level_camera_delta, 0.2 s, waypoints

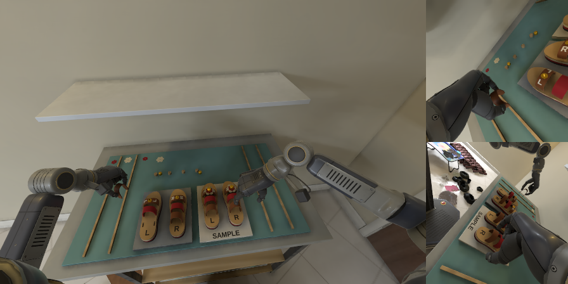R 119 531 278, 0 100 0, -99 0 -12, 43, tips 15 7 125, 15 87 125, 7 43 74, -10 40 66, -22 39 59. L -352 558 342, 0 100 0, -26 0 -97, 21, tips 15 -21 124, 15 -70 125, 6 -45 63, -10 -42 56, -22 -42 51. Base. Camera 670, 0 68 73, 100 0 0

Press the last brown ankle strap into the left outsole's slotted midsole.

R500500500500500500499t500499500m500500500r500500500l500500500 L517492485500518500485t501481495i502517495m500500500r500500500l500500500 B500500500
